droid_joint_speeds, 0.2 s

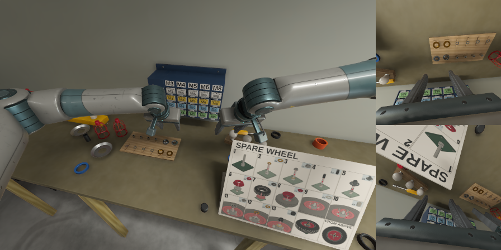R joints 112 46 -108 134 -111 75 -91, 567 -197 220, 49 3 -87, -5 100 0, 68. L joints 91 26 -93 110 60 -78 76, 667 33 168, 50 -12 -86, 22 98 -1, 68. Torso joints 737. Base. Head -5 40. Camera 141 -8 622, 76 -6 -65, -8 -100 0

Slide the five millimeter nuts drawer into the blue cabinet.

[0.00, 0.00, 0.00, 0.00, 0.00, 0.00, 0.00, 0.47, -0.04, 0.42, 0.00, 0.55, -0.10, -0.21, 0.30, 0.47, 0.000, 0.000, 0.000, 0.00, 0.00, 0.00]
